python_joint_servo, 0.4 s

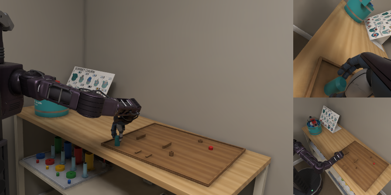R joints 102 112 -113 97 120 -64 -74, 278 -467 48, 0 0 -100, 66 75 0, 37, tips 13 14 105, 20 64 105, 5 64 105, -8 34 56, -18 33 50. Torso joints 623. Base. Camera -930 -875 547, 95 22 -22, 24 -97 7
arm.servo_j([1.772, 1.956, -1.978, 1.695, 2.098, -1.111, -1.299])
arm.gripper.move(0.037)
arm.move_thumb(0.013, 0.014, 0.105)
arm.move_index(0.020, 0.064, 0.105)
arm.move_middle(0.005, 0.064, 0.105)
arm.move_ring(-0.008, 0.034, 0.056)
arm.move_little(-0.018, 0.033, 0.050)
torso.move(0.623)
base.move(0.000, 0.000, 0.000)

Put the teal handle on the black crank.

arm.gripper.move(0.021)
arm.move_thumb(0.013, 0.025, 0.105)
arm.move_index(0.020, 0.056, 0.105)
arm.move_middle(0.005, 0.056, 0.105)
arm.move_ring(-0.009, 0.034, 0.055)
arm.move_little(-0.018, 0.033, 0.049)
